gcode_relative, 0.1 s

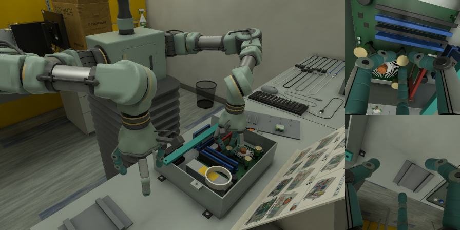R 496 -302 185, 0 0 -100, 1 -100 0, 87, tips 0 -52 147, 45 26 147, -45 26 147. L 513 63 71, 0 0 -100, -74 -68 0, 27, tips 0 21 147, 19 -10 147, -19 -11 147. Base. Camera 840 -520 587, -63 59 -51, 69 72 -2

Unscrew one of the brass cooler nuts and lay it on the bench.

T1 G91 G1 X0.0 Y0.0 Z0.0 A0.0 B0.0 C0.0 S87.6
T2 G91 G1 X-0.1 Y-0.4 Z0.1 A0.0 B0.0 C-1.0 S26.7
